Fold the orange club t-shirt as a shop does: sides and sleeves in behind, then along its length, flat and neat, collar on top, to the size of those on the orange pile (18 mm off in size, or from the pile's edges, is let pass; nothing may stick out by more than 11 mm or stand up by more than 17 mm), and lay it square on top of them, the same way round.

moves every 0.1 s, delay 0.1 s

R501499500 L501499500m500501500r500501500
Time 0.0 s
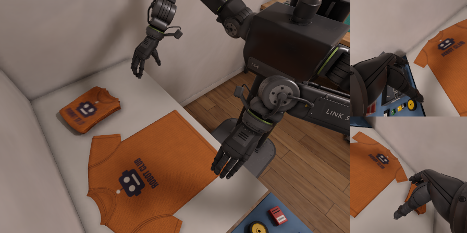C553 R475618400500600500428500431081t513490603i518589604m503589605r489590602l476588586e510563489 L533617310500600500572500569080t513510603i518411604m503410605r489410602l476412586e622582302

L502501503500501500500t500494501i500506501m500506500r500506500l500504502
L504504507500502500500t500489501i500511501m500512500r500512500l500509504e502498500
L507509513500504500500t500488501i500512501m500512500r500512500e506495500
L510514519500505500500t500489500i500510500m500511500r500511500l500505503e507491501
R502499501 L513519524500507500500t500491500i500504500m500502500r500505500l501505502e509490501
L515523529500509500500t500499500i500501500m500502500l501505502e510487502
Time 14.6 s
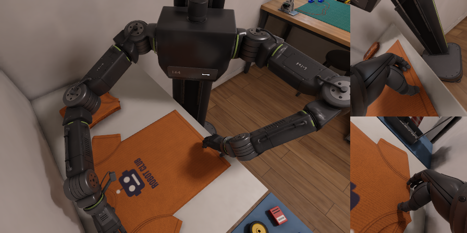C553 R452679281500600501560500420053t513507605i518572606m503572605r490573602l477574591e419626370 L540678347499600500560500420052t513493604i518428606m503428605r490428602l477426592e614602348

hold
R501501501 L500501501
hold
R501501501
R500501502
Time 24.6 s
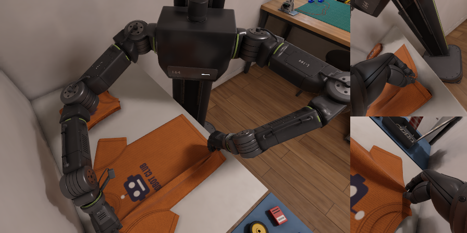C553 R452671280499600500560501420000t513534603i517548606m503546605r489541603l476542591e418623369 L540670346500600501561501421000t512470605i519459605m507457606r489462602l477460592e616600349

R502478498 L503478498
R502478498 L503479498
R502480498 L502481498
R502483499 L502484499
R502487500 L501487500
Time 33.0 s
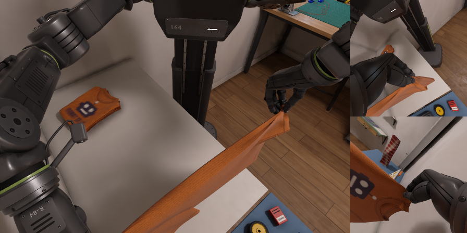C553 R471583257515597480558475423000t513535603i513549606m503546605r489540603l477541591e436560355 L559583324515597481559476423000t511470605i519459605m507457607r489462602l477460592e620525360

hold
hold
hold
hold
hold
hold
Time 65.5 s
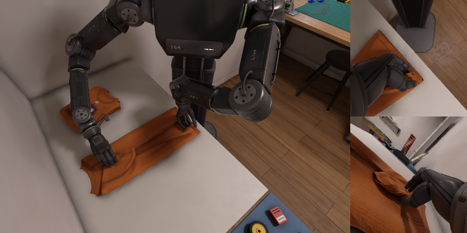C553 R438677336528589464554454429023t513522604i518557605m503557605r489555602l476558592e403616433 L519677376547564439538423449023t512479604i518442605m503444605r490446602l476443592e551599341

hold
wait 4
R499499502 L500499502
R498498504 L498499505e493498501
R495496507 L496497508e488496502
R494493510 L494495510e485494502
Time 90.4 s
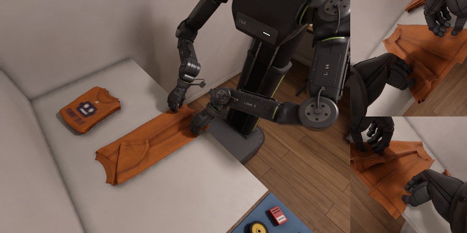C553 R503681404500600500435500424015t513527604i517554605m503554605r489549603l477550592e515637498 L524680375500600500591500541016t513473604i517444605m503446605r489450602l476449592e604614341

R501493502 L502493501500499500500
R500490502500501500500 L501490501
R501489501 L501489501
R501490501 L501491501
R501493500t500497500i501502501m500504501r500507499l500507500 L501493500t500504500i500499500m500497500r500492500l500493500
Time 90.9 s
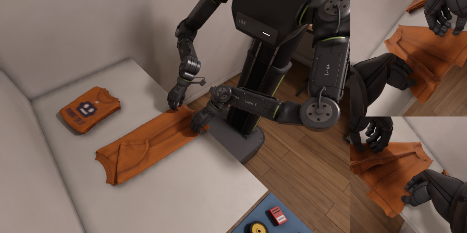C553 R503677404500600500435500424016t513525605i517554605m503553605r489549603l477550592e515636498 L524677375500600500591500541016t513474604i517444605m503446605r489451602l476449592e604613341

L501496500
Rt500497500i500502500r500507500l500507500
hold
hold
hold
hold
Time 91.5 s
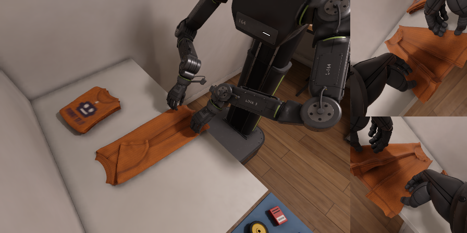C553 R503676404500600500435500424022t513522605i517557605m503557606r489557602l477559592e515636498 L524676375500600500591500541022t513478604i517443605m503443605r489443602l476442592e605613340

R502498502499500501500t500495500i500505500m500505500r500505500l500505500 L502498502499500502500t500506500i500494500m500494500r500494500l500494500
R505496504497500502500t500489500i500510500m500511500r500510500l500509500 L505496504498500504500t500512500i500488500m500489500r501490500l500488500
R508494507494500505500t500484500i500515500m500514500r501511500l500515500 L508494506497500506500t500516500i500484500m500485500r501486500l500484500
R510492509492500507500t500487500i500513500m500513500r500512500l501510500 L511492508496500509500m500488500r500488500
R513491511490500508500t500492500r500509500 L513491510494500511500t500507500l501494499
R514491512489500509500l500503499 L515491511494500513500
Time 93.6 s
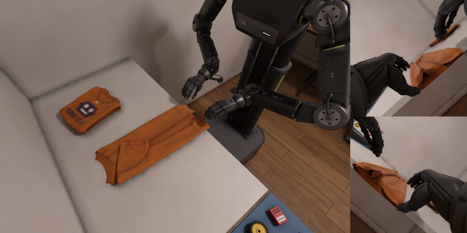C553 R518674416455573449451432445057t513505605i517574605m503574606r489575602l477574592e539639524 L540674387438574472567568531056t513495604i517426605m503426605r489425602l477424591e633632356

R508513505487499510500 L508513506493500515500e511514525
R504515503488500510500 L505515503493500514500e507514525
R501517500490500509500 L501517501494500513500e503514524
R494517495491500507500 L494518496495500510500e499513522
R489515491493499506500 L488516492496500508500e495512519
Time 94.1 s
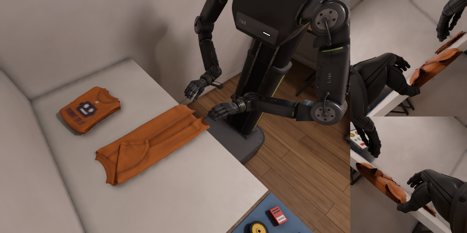C553 R520679417446557438463418457057t513505605i517574605m503574606r489575602l477574592e541640521 L542679388425557466552582524056t513495604i517426605m503426605r489425602l477424591e638638365

R485510488 L485511488e492508512
R484506488 L485506487
R486502489 L487502489500500501500
R489501492 L490501492
L493500495
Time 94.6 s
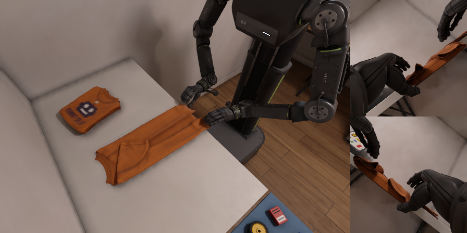C553 R515683413444550434468413462057t513505605i517574605m503574606r489575602l477574592e539643515 L537683384421550464546587521056t513495604i517426605m503426605r489425602l477424591e635641370

R497500498
hold
R500499500
hold
hold
R501500501 L501501501
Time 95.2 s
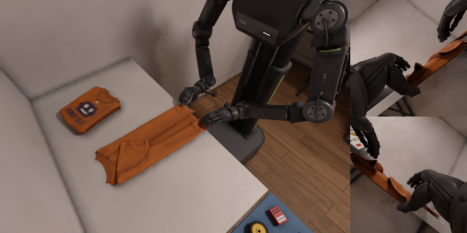C553 R513683412444550434467413462057t513505605i517574605m503574606r489575602l477574592e538643514 L535683383421550464545587521056t513495604i517426605m503426605r489425602l477424591e634641370

R501502501 L501502501
R501504500 L501504500
R500506499 L500505500
R498506498 L498506498
R496506497 L496506497
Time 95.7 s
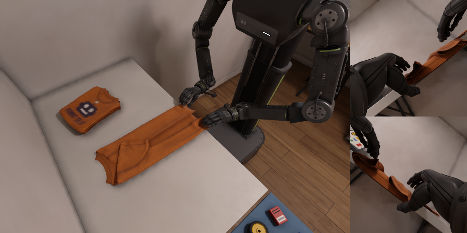C553 R513685412444550434467413462057t513505605i517574605m503574606r489575602l477574592e538643513 L535685383421550464545587521056t513495604i517426605m503426605r489425602l477424591e633641370

R494504496 L495504496
R494502496 L494502496
R495499496 L494498496
R496495497 L496496497
R498492499 L498493498
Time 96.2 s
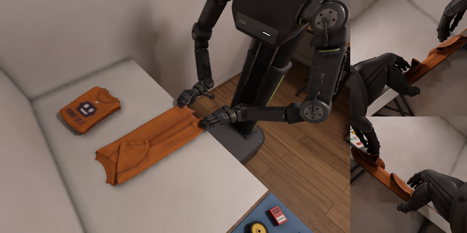C553 R511686410444550434467413462057t513505605i517574605m503574606r489575602l477574592e537644511 L532686381421550464545587521056t513495604i517426605m503426605r489425602l477424591e631642370

R499490500 L500491500
R501490501 L501489501
R502490501 L502489502
R503491502 L503490502
R504492503 L504492503
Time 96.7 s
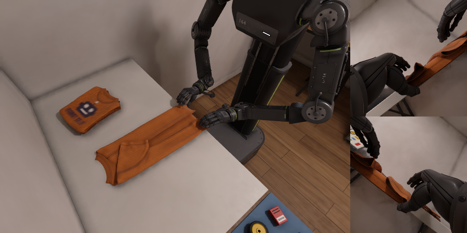C553 R510682410444550434467414462057t513505605i517574605m503574606r489575602l477574592e537643512 L532682381421550464546587521056t513495604i517426605m503426605r489425602l477424591e632641369

R504493503 L504493503
R503495503
L502497502
hold
hold
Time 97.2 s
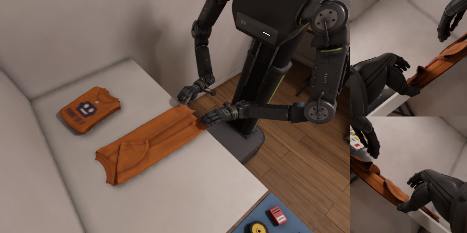C553 R511680411444550434467414462057t513505605i517574605m503574606r489575602l477574592e537643514 L533680382421550464545587521056t513495604i517426605m503426605r489425602l477424591e634640369

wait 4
Rt500504500i500495500m500495500r500495500l499496500 Lt500494500i500504500m500505500r500505500l500505500
Rl499496500 Ll500505500
Rt500504500i500495500m500495500l499498499 Lt500494500i500505500m500505500r500505500l500504500
Rt500504500i500495500m500495500r500495500 Lt500495500i500505500m500505500r500505500l499500499
Rt500504500i500495500m500494500r500495500 Lt500496500i500505500m500505500r500505500l499498498
Rt500504500i500495500m500494500r500495500l500498499 Lt500496500i500505500m500505500r500505500l499497498
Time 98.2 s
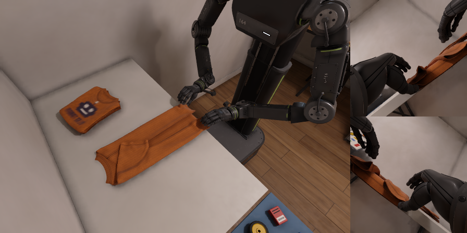C553 R511680411444550434467413462047t513509605i517568605m503568606r489569602l477569592e537643514 L533680382421550464545587521044t513489604i517432605m503432605r489432602l478432593e634640369

Rt500504500i500495500m500494500r500495500l500494500 Lt500496500i500505500m500505500r500505500
Rt500504500i500495500m500494500r500495500l500494500 Lt500496500i500505500m500505500r500505500l500502499
Rt500504500i500495500m500494500r500494500l500494500 Lt500496500i500505500m500505500r500505500l500505500
Rt500505500i500495500m500494500r500494500l500494500 Lt500496500i500506500m500505500r500506500l500506500
Rt500505500i500495500m500494500r500494500l500494500 Li500506500m500505500r500506500l500506500
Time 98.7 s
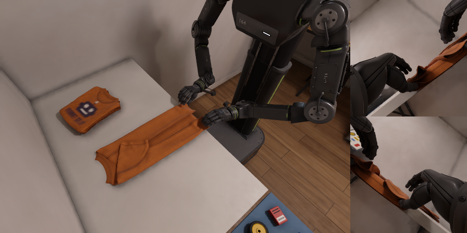C553 R511680411444550434467413462032t513515605i517560605m503559606r489561602l477564591e537643514 L533680382421550464545587521030t513483604i517440605m503440605r489440602l477432592e634640369

Rt500505500i500495500m500494500r500494500l500495500 Lt500496500i500506500m500505500r500506500l500505500
Rt500505500i500495500m500494500r500494500l500495500 Li500506500m500505500r500506500l500505500
Rt500505500i500495500m500494500r500494500l500495500 Lt500496500i500506500m500505500r500506500l500505500
Rt500506500i500495500m500494500r500494500l501495500 Lt500496500i500506500m500505500r500506500l500505500
Rt500506500i500495500m500494500r500494500l501495500 Lt500496500i500506500m500505500r500506500l500505500
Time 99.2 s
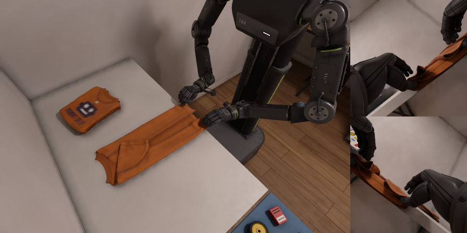C553 R511680411444550434467413462017t513522605i517553605m503549606r489551603l476555592e537643514 L533680382421550464545587521017t513478604i517449606m503448605r489449602l477441592e634640369

Rt500506500i500494500m500494500r500494500l500495500 Lt500496500i500506500m500505500r500506500l500505500
Rt500506500i500494500m500493499r500494500l500496500 Lt499496500i500506499m500505500r500506500l500505500
Rt499506500i500494500m500494499r500494499l500496500 Lt499495500i500507499m500505500r500506499l500505500
Rt499506499i500494499r500494499l500495500 Lt500495500i500506499m500505500r500506499l500505500
Rt500507499i500493498l500495500 Lt500495500m500506500l500505500
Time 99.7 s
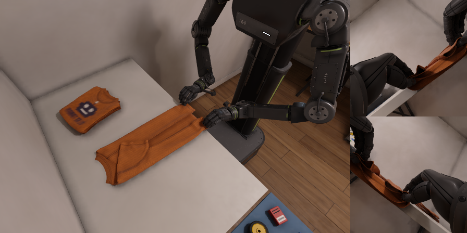C553 R511680411444550434467413462000t513530605i517545606m503541606r489542603l477548592e537643514 L533680382421550464545587521003t512472605i517458605m503455605r489458603l477449592e634640369

Rt500509499l500495500 Lt500493500m500506500l500505500
Rt501512496m501495498l500495500 Lt500492499l500505500
Rt502522491i499489495m501492496 Lt501490497i500504498m501503498l501507500
Rt503529487i498484493m502490495 Lt502480493i499509496m501506496
Lt503472488i498514494m501509495
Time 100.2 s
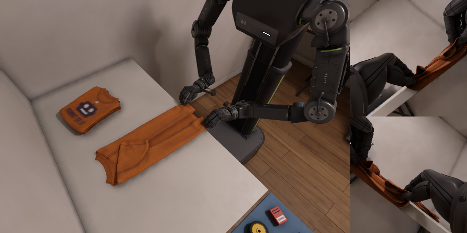C553 R511680411444550434467413462000t514532605i519542606m502540606r489538602l476540592e537643514 L533680382421550464545587521000t512471606i518460605m503460607r489462602l476457592e634640369

Lt504470487i498514493
hold
hold
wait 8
R501498500 L500498500
R500496500500500499500 L500496500500500499500
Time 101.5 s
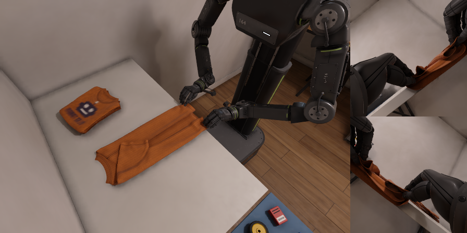C553 R511680411444550434467413462000t513534605i518543606m502538606r489538602l476540592e537643514 L533680382421550464545587521000t512471606i518460605m504460606r489462602l477460592e634640369

R499494499501500499500 L499494499
R498492499502500498500 L499493498501500498500
R497491497502500498500 L497491497501500497500
R495491496503500498500 L495491496502500496500
R494492495503500497500 L493491495502500496500
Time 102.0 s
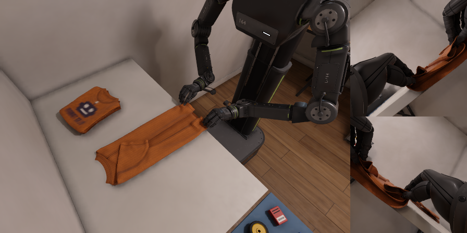C553 R510678410445553435465415460000t513534605i518543606m502538606r489538602l476540592e537642515 L532678381423553465548585522000t512471606i518460605m504460606r489462602l477460592e635640368

R492492495504500497500 L492492494502500496500
R492494494504500497500 L491493494502500496500
R491494493503500497500 L491494494502500496500
R491496493503500497500 L491496494502500496500
R491496493503500497500 L491497493502500496500
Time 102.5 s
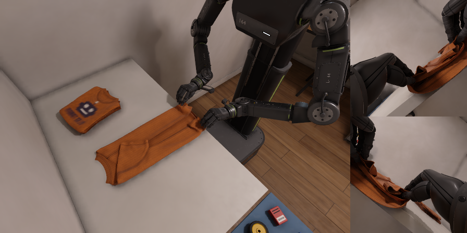C553 R507676407447558438462419456000t513534605i518543606m502538606r489538602l476540592e536642515 L529675379426558466553581524000t512471606i518460605m504460606r489462602l477460592e634639366

R491498493503500497500 L491499493502500496500
R491499493503500498500 L491499493502500496500
R491501493503500498500 L491501493502501496500
R492502493503500498500 L491502493501500496500
R492503494503500498500 L492503494501500497500
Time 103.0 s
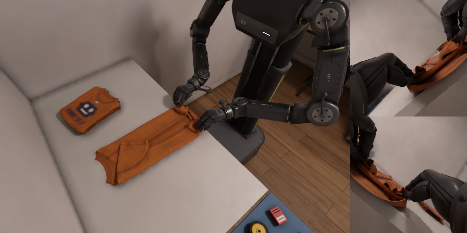C553 R503676404449563441459422453000t513534605i518543606m502538606r489538602l476540592e535642513 L525676376429563468557578526000t512471606i518460605m504460606r489462602l477460592e632638364

R493503495503500498500 L493503494501500497500
R494503496502500498500 L495502496
R496502497 L496502497501500498500
R498501498501500499500
hold
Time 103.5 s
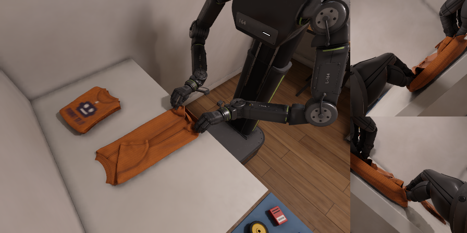C553 R500677402451566443457425450000t513535605i518543606m502538606r489538602l476540592e534643511 L522677374432566469560575527000t512471606i518460605m504460606r489462602l477460592e630638364

hold
hold
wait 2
R501499501501500499500 L501498501500500499500
R501497501502500498500 L501497501501500497500
R501495502504500497500 L501495501502500495500
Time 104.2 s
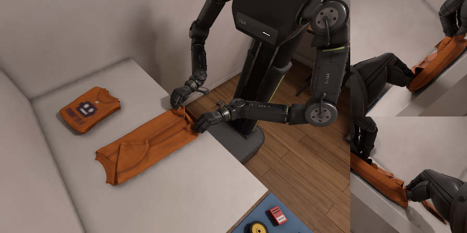C553 R500677402452566443456425450000t513535605i518543606m502538606r489538602l476540592e534643511 L522677373432566469561575528000t512471606i518460605m504460606r489462602l477460592e630638364

R502492502506500495500 L501493501503500493500
R501490501508500494500 L501490501504500491500
R501488501509500492500 L501488501505500489500
R501486500510500492500 L501486501506500488500
R501485500510500491500 L500486501506500488500e494490485
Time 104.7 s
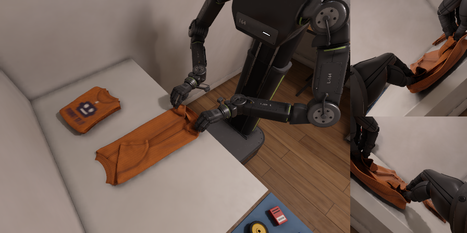C553 R501675403456574449451433444000t513535605i518543606m502538606r489538602l476540592e532642512 L523675374439574472568567531000t512471606i518460605m504460606r489462602l477460592e631637362

R500485499511500491500 L499485500506500488500
R499486498511500491500 L498485499506501488500
R498485497511500491500 L497485498506501487500
R497485496510499491500 L496485497505501487500
R495484496510499491500 L495484497505500487500
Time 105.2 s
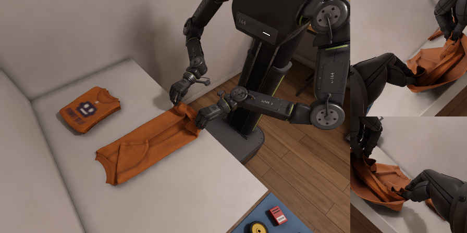C553 R500669402466586461444448436000t513535605i518543606m502538606r489538602l476540592e525639510 L522669373453585479578552536000t512471606i518461605m504460606r489462602l477461592e628633356

R494484495511500491500 L494484496506500488500
R493484494511500492500 L492484495506500488500
R493485493511500492500 L492485494506500488500
R492485493510500491500 L491485494506500487500
R492486493510500491500 L491486494506500487500
